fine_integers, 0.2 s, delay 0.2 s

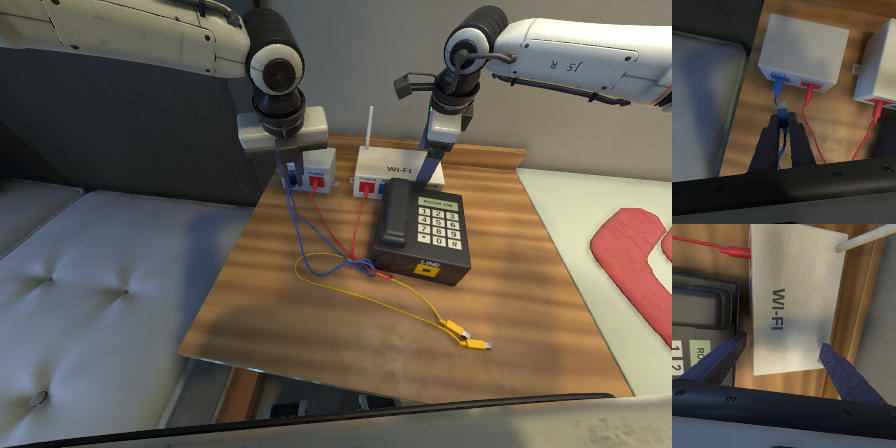R 595 -242 91, 26 -8 -96, 91 -31 28, 111. L 544 57 105, 34 5 -94, 15 -99 0, 14. Base. Head -4 50. Camera 150 -6 423, 64 -4 -77, -7 -100 0
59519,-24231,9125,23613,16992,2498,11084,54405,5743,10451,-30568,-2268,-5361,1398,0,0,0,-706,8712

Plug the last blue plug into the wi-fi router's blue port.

54363,-22416,8433,23959,17284,2005,12045,54198,5788,10657,-30563,-2272,-5421,0,-31,5,-4,-708,8711
